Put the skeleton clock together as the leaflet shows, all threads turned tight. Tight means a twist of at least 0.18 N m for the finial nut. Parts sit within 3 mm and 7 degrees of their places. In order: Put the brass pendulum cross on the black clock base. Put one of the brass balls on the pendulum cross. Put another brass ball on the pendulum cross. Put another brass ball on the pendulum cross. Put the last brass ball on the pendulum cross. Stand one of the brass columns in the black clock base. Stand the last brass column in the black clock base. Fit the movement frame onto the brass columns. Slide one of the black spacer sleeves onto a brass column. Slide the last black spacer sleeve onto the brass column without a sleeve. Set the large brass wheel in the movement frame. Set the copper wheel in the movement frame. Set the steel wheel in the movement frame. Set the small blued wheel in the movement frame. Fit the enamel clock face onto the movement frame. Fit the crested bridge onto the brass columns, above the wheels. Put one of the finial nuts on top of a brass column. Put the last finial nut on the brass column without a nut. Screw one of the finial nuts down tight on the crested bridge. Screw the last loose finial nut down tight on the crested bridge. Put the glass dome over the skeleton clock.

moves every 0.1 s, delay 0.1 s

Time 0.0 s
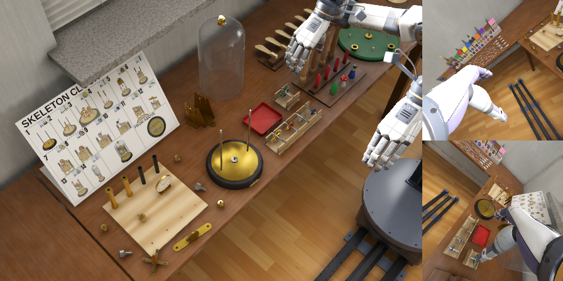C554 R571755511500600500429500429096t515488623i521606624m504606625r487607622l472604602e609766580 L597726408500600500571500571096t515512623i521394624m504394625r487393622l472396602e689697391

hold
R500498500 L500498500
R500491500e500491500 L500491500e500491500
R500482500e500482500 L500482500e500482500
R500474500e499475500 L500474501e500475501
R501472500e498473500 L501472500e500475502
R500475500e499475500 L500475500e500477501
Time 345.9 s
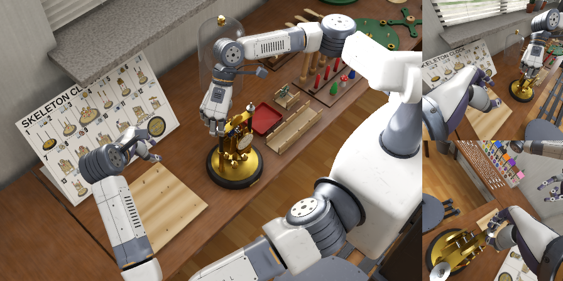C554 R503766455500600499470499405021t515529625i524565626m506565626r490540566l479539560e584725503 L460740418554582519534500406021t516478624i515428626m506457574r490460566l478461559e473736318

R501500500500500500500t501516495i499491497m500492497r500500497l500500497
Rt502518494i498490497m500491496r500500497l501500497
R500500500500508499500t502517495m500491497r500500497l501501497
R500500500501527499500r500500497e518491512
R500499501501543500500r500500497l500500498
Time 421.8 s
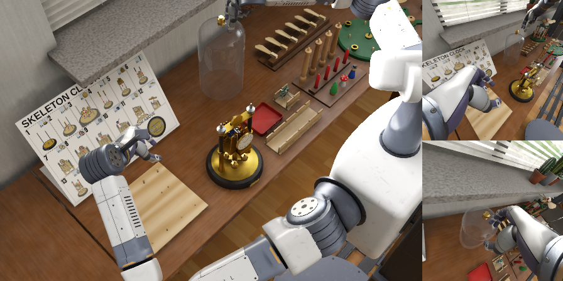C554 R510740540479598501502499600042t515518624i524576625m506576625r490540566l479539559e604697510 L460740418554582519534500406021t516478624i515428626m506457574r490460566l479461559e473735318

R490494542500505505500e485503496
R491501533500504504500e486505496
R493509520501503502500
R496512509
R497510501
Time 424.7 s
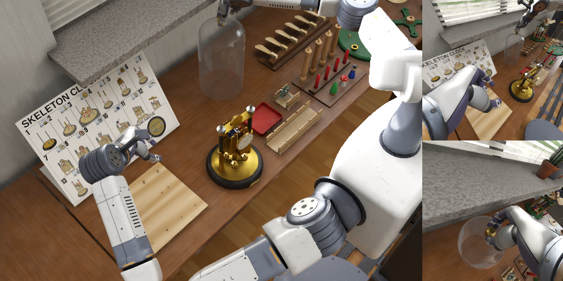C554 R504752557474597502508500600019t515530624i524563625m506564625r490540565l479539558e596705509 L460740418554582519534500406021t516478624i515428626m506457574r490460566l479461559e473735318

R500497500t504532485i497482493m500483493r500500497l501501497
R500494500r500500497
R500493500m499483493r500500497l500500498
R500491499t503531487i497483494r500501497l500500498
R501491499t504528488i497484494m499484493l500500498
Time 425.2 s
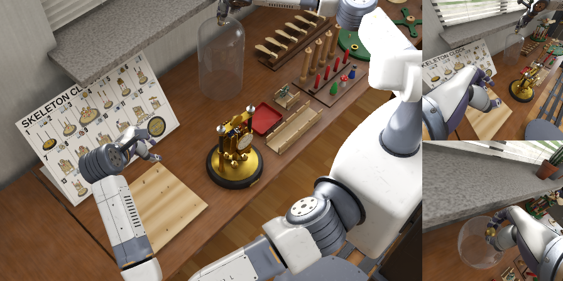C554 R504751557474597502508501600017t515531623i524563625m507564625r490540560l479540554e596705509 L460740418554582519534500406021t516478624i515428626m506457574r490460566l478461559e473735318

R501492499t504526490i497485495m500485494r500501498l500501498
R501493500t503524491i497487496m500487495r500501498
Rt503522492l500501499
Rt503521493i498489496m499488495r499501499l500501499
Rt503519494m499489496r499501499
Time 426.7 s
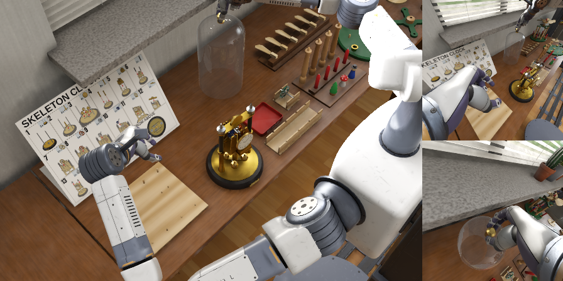C554 R504747555474597502508500600018t515530624i525562626m506563625r490543556l478542551e596703509 L460740418554582519534500406021t516478624i515428626m506457574r490460566l479461559e473735318

R499484484e501488498
R499482482t503520493
R499480479
R499478477500499500500i498490496m500490496
R499476475t503521493
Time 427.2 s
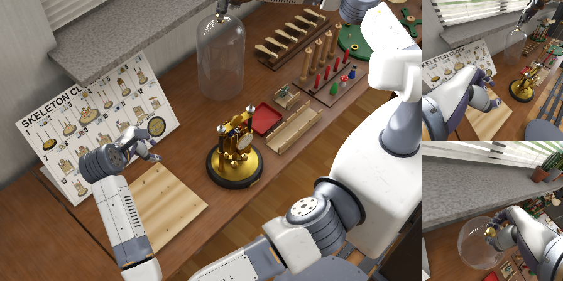C554 R504741548474597502509500600018t515530624i524562626m506563625r490543556l478542551e597699508 L460740418554582519534500406021t516478624i515428626m506457574r490460566l478461559e473735318

R499474474i498489496
R498473472t503522492i498488496m499489495
R498473471500499500500t503523492
R498473471
R499474472t503524492e498485494
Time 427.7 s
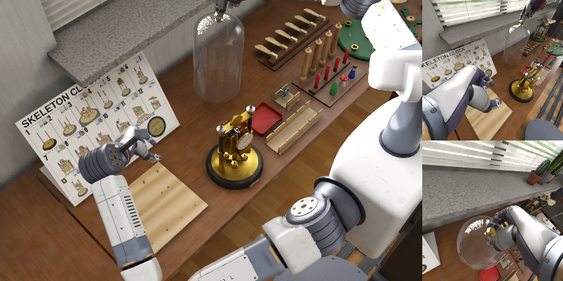C554 R502729535474597502507500600018t515530624i524562625m506563625r490543556l478542551e597693506 L460740418554582519534500406021t516478624i515428626m506457574r490460566l478461559e473735318

R499474472e498484493
R499474472e496483492
R498474472500499500500e495484491
R498473472t503522492e495485491
R499473472e495486490
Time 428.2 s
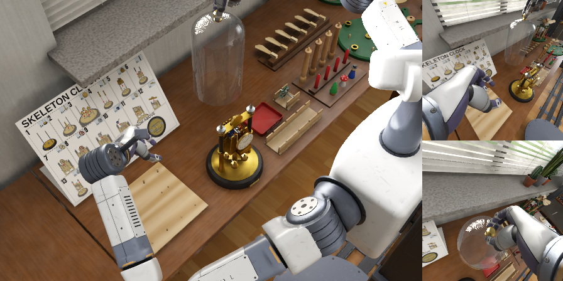C554 R501718521474596502506500600018t515530624i524562625m506563625r490543556l478542551e595685503 L460740418554582519534500406021t516478624i515428626m506457574r490460566l479461559e473735318

R499473472e493485489
R499474472500499500500e494485489
R499474472t503521493i498489496m500490496e493484488
R499474472e492485487
R498473472e492485486
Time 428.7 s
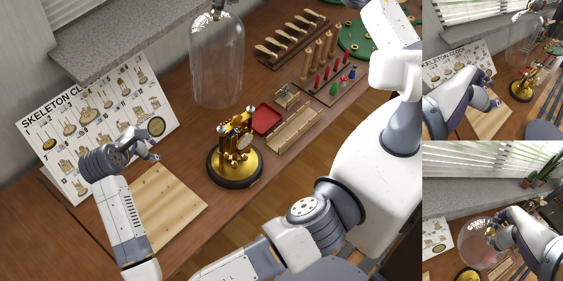C554 R500706508474597501505500600018t515530624i524562625m506563625r490543556l478542551e592678498 L460740418554582519534500406021t516478624i515428626m506457574r490460566l478461559e473735318

R498473472500499500500e491485485
R498474472e493485485
R499474472e496480482
R499474472e497476479
R499473472500499500500e497477478
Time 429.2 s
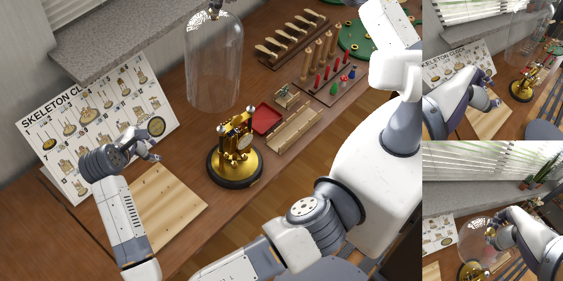C554 R499694495474597501504500600018t515530624i524562625m506563625r490543556l478542551e588671490 L460740418554582519534500406021t516478624i515428626m506457574r490460566l478461559e473735318

R499474472e498476476
R500474472e498478476
R501475472e498482478
R503475471e501481476
R508477471500499501500e506480479
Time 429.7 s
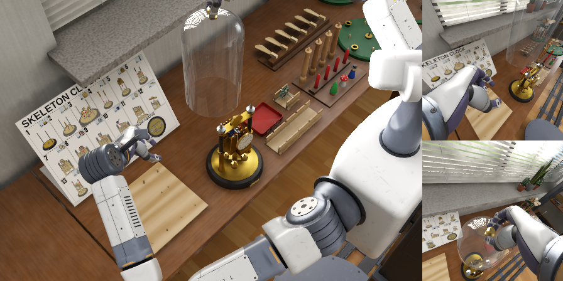C554 R498682481474597501504500600018t515530624i524562625m506563625r490543556l478542551e586660479 L460740418554582519534500406021t516478624i515428626m506457574r490460566l479461559e473735318

R514481471e513477481
R522488474500499500500e519480489
R528495480e524483496
R532501485500499500500e529484500
R531504488e529487502
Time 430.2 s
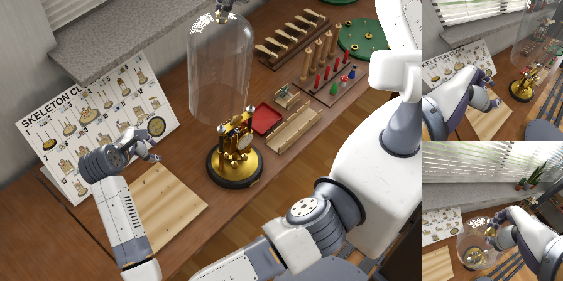C554 R505675468473596501502499600018t515530624i524562625m506563625r490543556l478542551e593651472 L460740418554582519534500406021t516478624i515428626m506457574r490460566l478461559e473735318

R525506491e522492503
R516508494
R507508497
R501505499
R500502500
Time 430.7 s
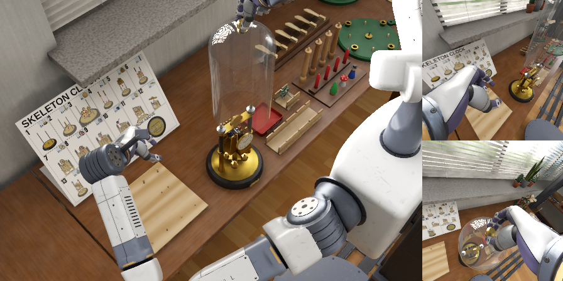C554 R516679464473596501502499600018t515530624i524562625m506563625r490543556l478542551e602647474 L460740418554582519534500406021t516478624i515428626m506457574r490460566l479461559e473735318

hold
hold
R501498499
hold
hold
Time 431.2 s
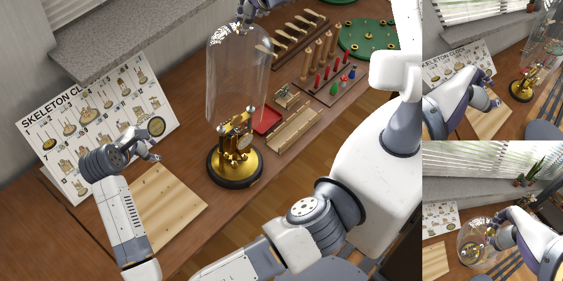C554 R516680464473596501502500600018t515530624i524562625m506563625r490543556l478542551e602648474 L460740418554582519534500406021t516478624i515428626m506457574r490460566l479461559e473735318

R501501499
R501505499
R502509499
R502511500
R503513500
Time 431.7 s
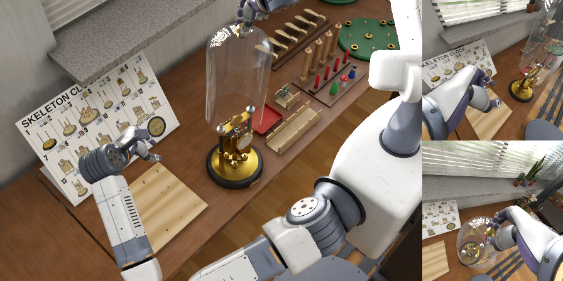C554 R516683464473596501502500600018t515530624i524562625m506563625r490543556l478542551e602648475 L460740418554582519534500406021t516478624i515428626m506457574r490460566l478461559e473735318

R503516500
R504519499
R504523499e501503506
R504526499e500504506
R503529499e499505506
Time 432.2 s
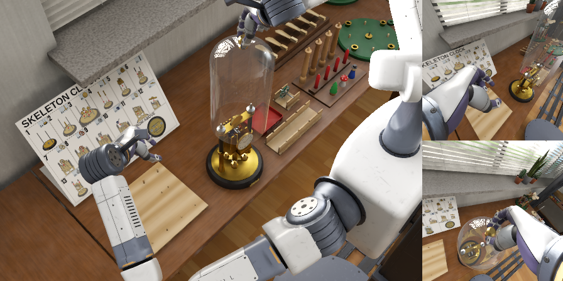C554 R517692464473596501502500600018t515530624i524562625m506563625r490543556l478542551e602650478 L460740418554582519534500406021t516478624i515428626m506457574r490460566l479461559e473735318

R503532500e497507507
R502534500
R502537500
R502540499
R502542499
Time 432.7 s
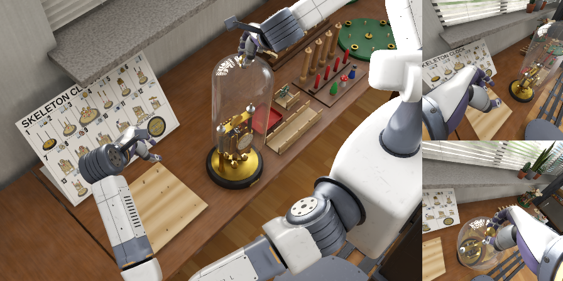C554 R518709464473596501502500600018t515530624i524562625m506563625r490543556l478542551e600654482 L460740418554582519534500406021t516478624i515428626m506457574r490460566l479461559e473735318

R501541499e488511505
R501539499e488510503
R501536500e487511503
R501533499e487512504
R501529500e488511503
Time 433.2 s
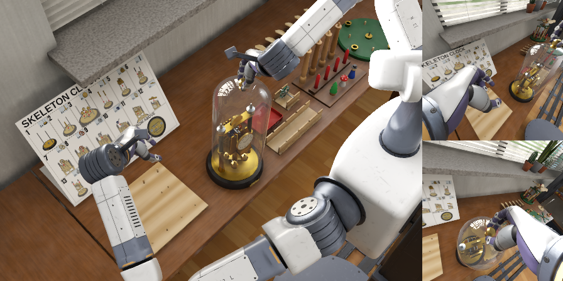C554 R518730463473596501502499600018t515530624i524562625m506563625r490543556l478542551e594660485 L460740418554582519534500406021t516478624i515428626m506457574r490460566l478461559e473735318

R501523500t502521493e491508501
R501516500
R501509499
R501504499
hold
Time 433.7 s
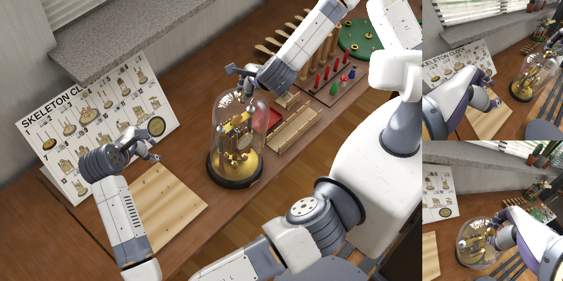C554 R518741464473596501502500600018t514530624i524562625m506563625r490543556l478542551e590664486 L460740418554582519534500406021t516478624i515428626m506457574r490460566l478461559e473735318

hold
hold
R500498500
hold
hold
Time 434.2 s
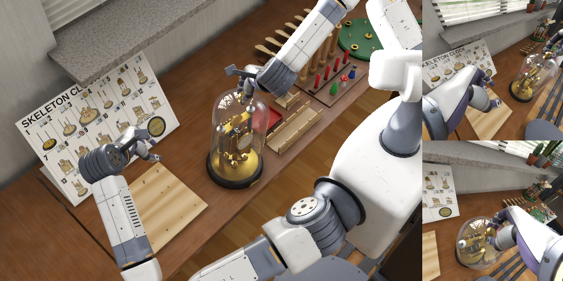C554 R518742463473596501502500600018t514530624i524562625m506563625r490543556l478542551e589664486 L460740418554582519534500406021t516478624i515428626m506457574r490460566l479461559e473735318

hold
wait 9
R501498500
R501498501
hold
R500497502
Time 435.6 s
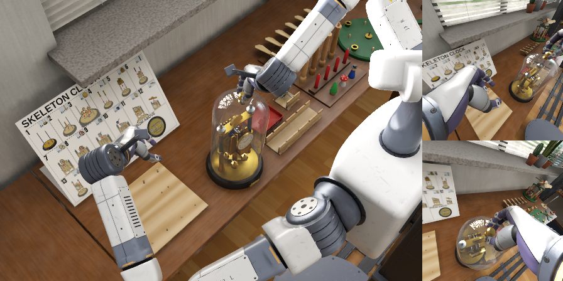C554 R518742464473596501502500600018t514530624i524562625m506563625r490543556l478542551e589664486 L460740418554582519534500406021t516478624i515428626m506457574r490460566l478461559e473735318

hold
hold
R501498501
hold
R501499501
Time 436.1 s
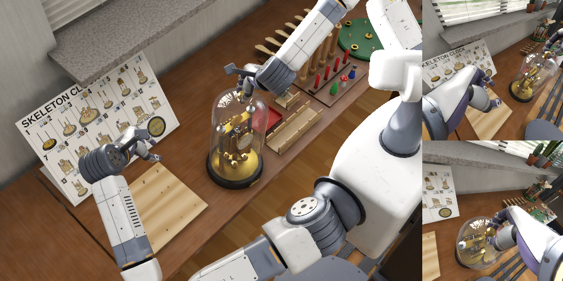C554 R518742464473596501502500600018t514530624i524562625m506563625r490543556l478542551e590664486 L460740418554582519534500406021t516478624i515428626m506457574r490460566l479461559e473735318

R501501500
R501502500
R500502499
R501498500
hold
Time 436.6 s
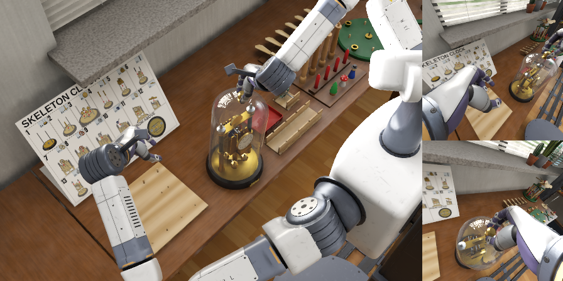C554 R518742465473596501502500600018t514530624i524562625m506563625r490543556l478542551e589665487 L460740418554582519534500406021t516478624i515428626m506457574r490460566l479461559e473735318

hold
hold
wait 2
R501497499t503522492m500489495
R501495499
R501494499
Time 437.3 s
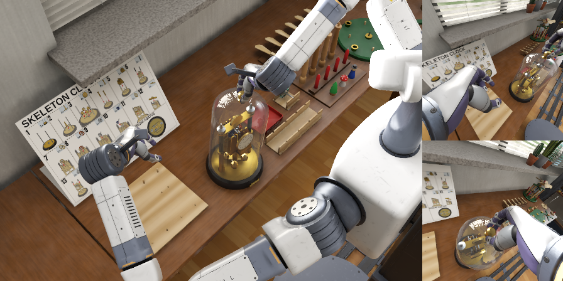C554 R518742465473596501502500600018t514530624i524562625m506563625r490543556l478542551e590665487 L460740418554582519534500406021t516478624i515428626m506457574r490460566l479461559e473735318

R501494499500499500500
hold
R501496500
hold
hold
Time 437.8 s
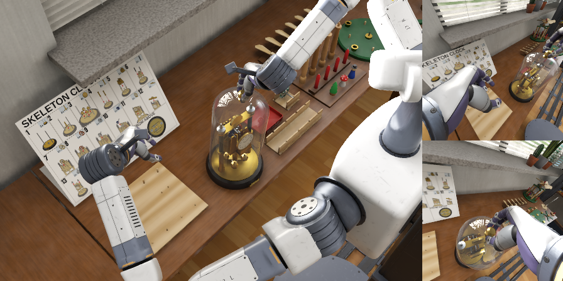C554 R518741464474596500501500600018t515530624i524562625m506563625r490543556l478542551e590664487 L460740418554582519534500406021t516478624i515428626m506457574r490460566l478461559e473735318

hold
hold
hold
R501498499
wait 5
R501498500
hold
R502499501
hold
R502500501
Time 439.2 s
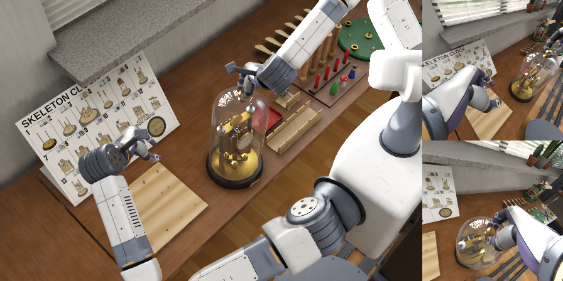C554 R518741464473596500501500600018t515530624i524562625m506563625r490543556l478542551e590664487 L460740418554582519534500406021t516478624i515428626m506457574r490460566l479461559e473735318

hold
R502499501
R502499501
R502500500
R501501500
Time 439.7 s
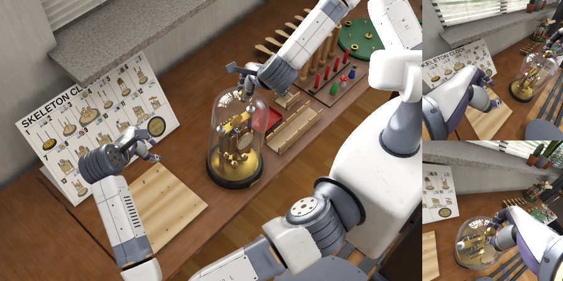C554 R519741465473596500501500600018t515530624i524562625m506563625r490543556l478542551e591664487 L460740418554582519534500406021t516478624i515428626m506457574r490460566l478461559e473735318

R501501500
R501498500
hold
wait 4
R501496501500500499500t502523492i498488496m500488495
R501494501
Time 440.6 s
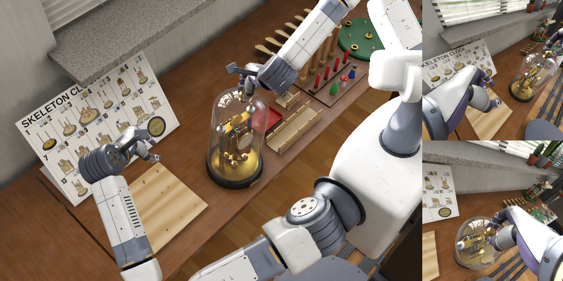C554 R519742465473596500501500600018t515530624i524562625m506563625r490543556l478542551e591665487 L460740418554582519534500406021t516478624i515428626m506457574r490460566l479461559e473735318

R501494501
R501496501500501500500
R501497500t502521492m500489495
hold
hold
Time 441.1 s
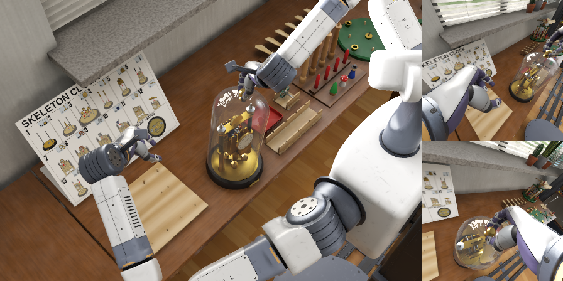C554 R519741465474597500502500600018t515530624i524562625m507563626r490543556l478542551e591664487 L460740418554582519534500406021t516478624i515428626m506457574r490460566l478461559e473735318

hold
hold
Rt503523492
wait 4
R502498501
hold
R503497501
R504497501
R504497502
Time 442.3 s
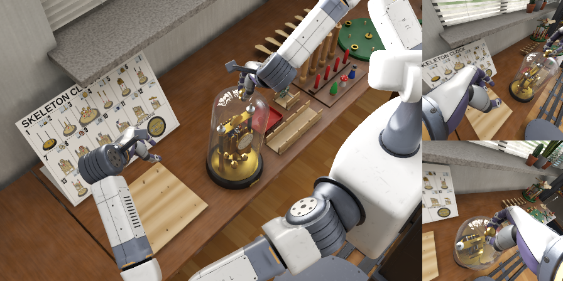C554 R519741465474597500501500600018t515530624i524562625m507563626r490543556l478542551e591664488 L460740418554582519534500406021t516478624i515428626m506457574r490460566l478461559e473735318

R505497503500500500500
R506497503
R506497503
R506497504t502523492i497490497
R506497504
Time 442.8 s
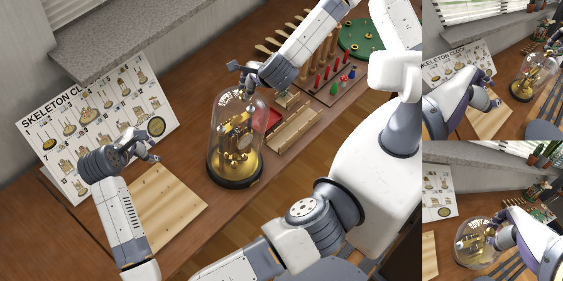C554 R520740465474597500501500600018t516529624i524562625m507562625r490543556l478542551e592664488 L459740417554582520534500406021t516478624i515428626m506457574r490460566l478461559e473735318

R507497504t501522492m499492496
Rt501521493i498490497
Rm499494498
Rm499495498
Rt500522493i499491497
hold
R504498503t499521493m500496498
hold
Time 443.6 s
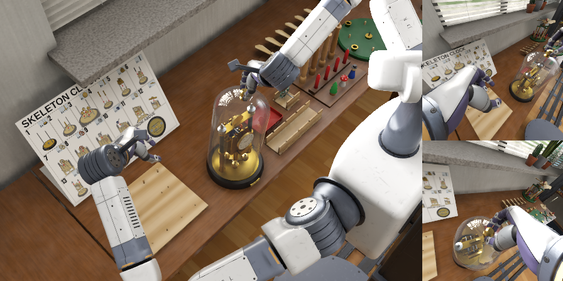C554 R520740466474597500501500600018t517528624i524562626m506560624r490543556l478542551e593664488 L459740418554582519534500406021t516478624i515428626m506457574r490460566l478461559e473735318

hold
hold
hold
Rt500522493i498490497m500497499
hold
Rt500523492i498489496
hold
Rt500521493
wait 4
R504499503
R505499503
R507499504
R508500504
R501498501500500500500t501521493m500499500
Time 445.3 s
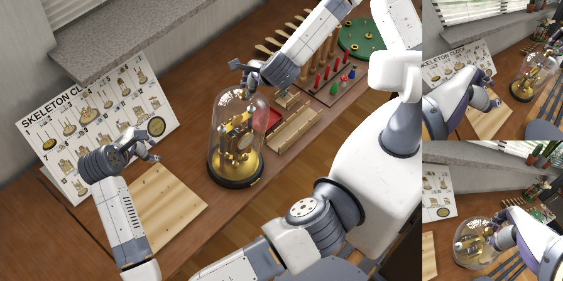C554 R521740466474597500501500600017t515529624i524563626m507559624r490543556l478542551e594664489 L459740417554582520534500406021t516478624i515428626m506457574r490460566l478461559e473735318

hold
hold
hold
hold
hold
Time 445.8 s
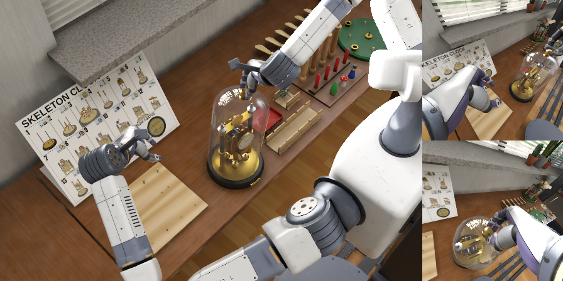C554 R521740466474597500501500600016t514530624i525564626m507560624r490543556l478542551e593664489 L460740418554582519534500406021t516478624i515428626m506457574r490460566l478461559e473735318

R506499503t502518494i497487496
R510498505t502517494m500499500
R511498506i497488496m500500501
R509499505t503517495i498487497m499494498
R504502502t501503500i500499500
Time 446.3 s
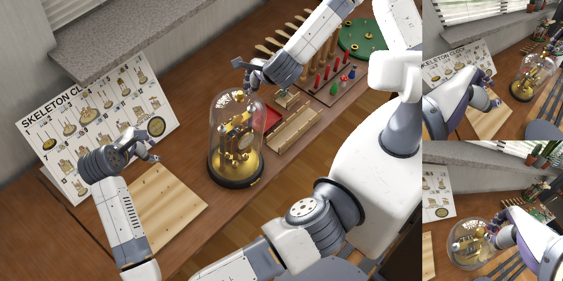C554 R523739467474597500501500600000t515543620i522554623m507559625r490543556l478542551e596664490 L459740418554582519534500406021t516478624i515428626m506457574r490460566l478461559e473735318

Rt500488505i502507502m500503501r500498510l501497509
R499502499
Rt499490503
hold
Rm500501500
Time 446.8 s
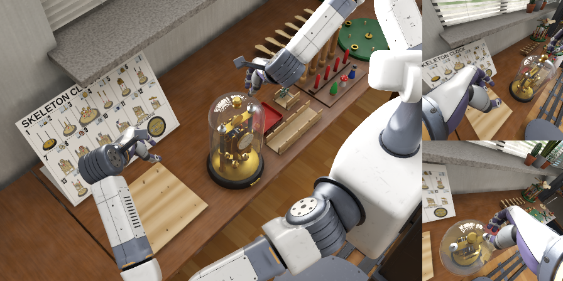C554 R524740468474597500501500600012t515534624i524561625m506560625r490541565l479539559e596664490 L460740418554582519534500406021t516478624i515428626m506457574r490460566l479461559e473735318

hold
hold
hold
hold
hold
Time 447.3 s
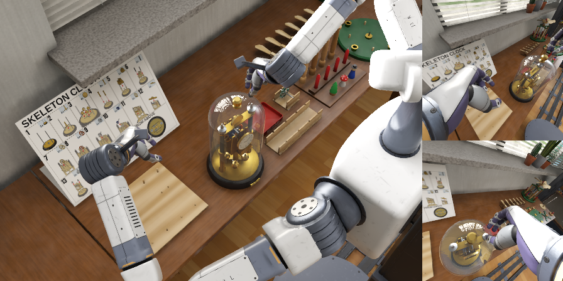C554 R524740468474597500501500600013t515533624i524561625m506561625r490541566l479539560e596664490 L460740418554582519534500406021t516478624i515428626m506457574r490460566l479461559e473735318

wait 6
R499500501
hold
hold
hold
hold
R501499499
R501498499
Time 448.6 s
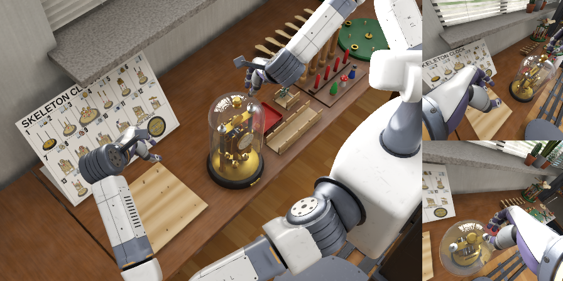C554 R524740468474597500501500600013t515533624i524561625m506561625r490541566l479539560e596664491 L460740418554582519534500406021t516478624i515428626m506457574r490460566l479461559e473735318

R502496499
R502496500
R502496500
R502497500
R501497500
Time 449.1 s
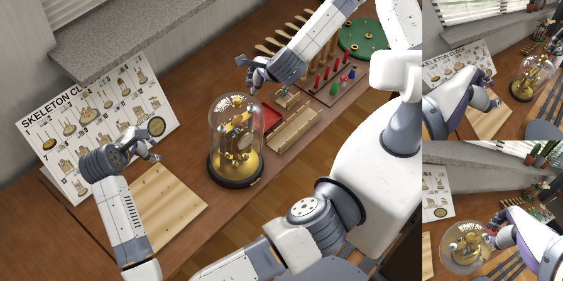C554 R525738468474597500501500600013t515533624i524561625m506561625r490541566l479539560e597664490 L460740418554582519534500406021t516478624i515428626m506457574r490460566l479461559e473735318

R501498500
R500500500
R500503500
R500504500
R500505500
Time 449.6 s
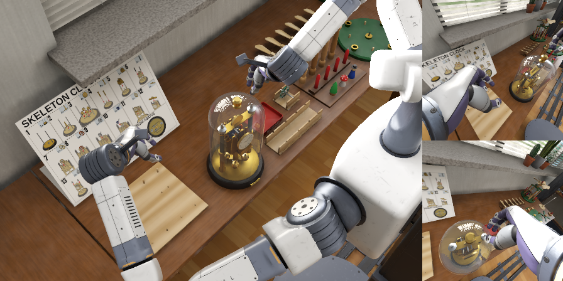C554 R525738468474597500501500600013t515533624i524561625m506561625r490541566l479539560e598664491 L460740418554582519534500406021t516478624i515428626m506457574r490460566l479461559e473735318

R500504500
R500504500
R500504500
R500505500
R500504500
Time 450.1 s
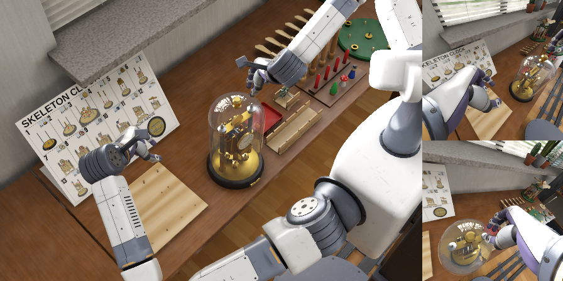C554 R525740468474597500501500600013t515533624i524561625m506561625r490541566l479539560e597664491 L460740418554582519534500406021t516478624i515428626m506457574r490460566l479461559e473735318

R500504500
R500504499
R500504499
R500502500
hold
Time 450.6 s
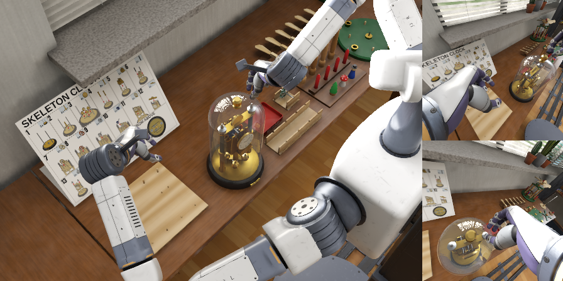C554 R525742467474597500501500600014t515533624i524561625m506561625r490541566l479539560e596665491 L460740418554582519534500406021t516478624i515428626m506457574r490460566l479461559e473735318

hold
hold
R498500499
R497500499
R495500498
R495500498
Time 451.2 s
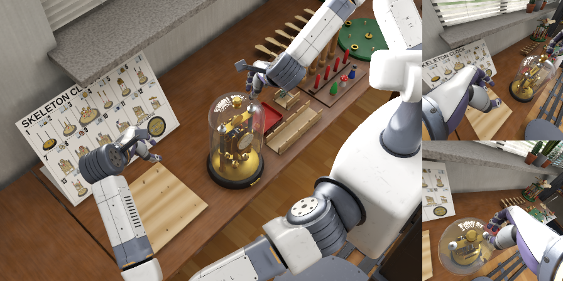C554 R524742467474597500501500600014t515533624i524561625m506561625r490541566l479539560e595665491 L460740418554582519534500406021t516478624i515428626m506457574r490460566l479461559e473735318

R495500498
R496499499
R496499499
R496499499
R496500498
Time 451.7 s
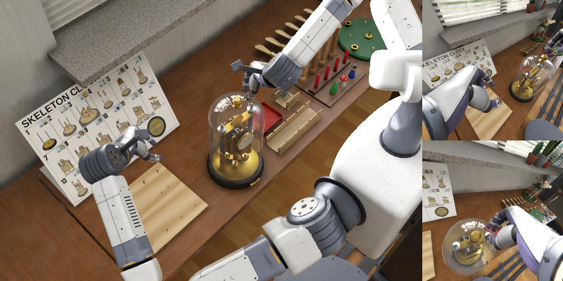C554 R522742467474597500501500600014t515533624i524561625m506561625r490541566l479539560e593666490 L460740418554582519534500406021t516478624i515428626m506457574r490460566l479461559e473735318

R495500498
R495500498
R496500499
R496499499
R496499499
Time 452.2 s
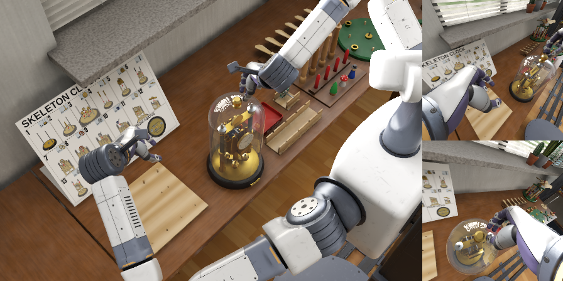C554 R520742466474597500501500600014t515533624i524561625m506561625r490541566l479539560e592666489 L460740418554582519534500406021t516478624i515428626m506457574r490460566l479461559e473735318

R495500498
R496500498
R495500498
R495500499t502499501
R495500499
